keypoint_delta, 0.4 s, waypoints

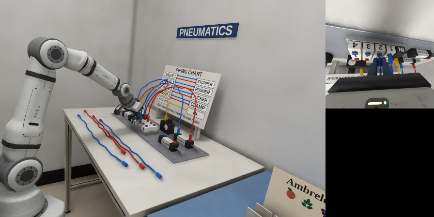R -93 336 1120, 41 74 54, -80 -1 61, 14. Base. Camera 1240, 3 24 97, 99 -11 0

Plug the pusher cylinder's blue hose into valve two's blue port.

R500520500489501508510501492 B500500500
